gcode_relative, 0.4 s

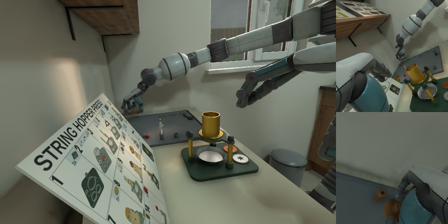R 949 -491 61, 1 -1 -100, 97 -24 1, 24, tips 24 27 134, 25 89 135, 9 54 80. L 536 192 234, 26 -36 -89, -51 73 -45, 119, tips 21 14 152, 30 -130 154, 6 -130 154. Base. Camera 742 435 344, -1 -95 -30, -100 4 -7

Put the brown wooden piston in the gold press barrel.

T1 G91 G1 X-56.1 Y73.0 Z26.2 A0.1 B0.2 C7.3 S9.3
T1 M100 (thumb) 1.0 4.5 -1.2
T1 M100 (index) 1.0 -3.9 -1.5
T1 M100 (middle) 0.0 1.0 -0.9
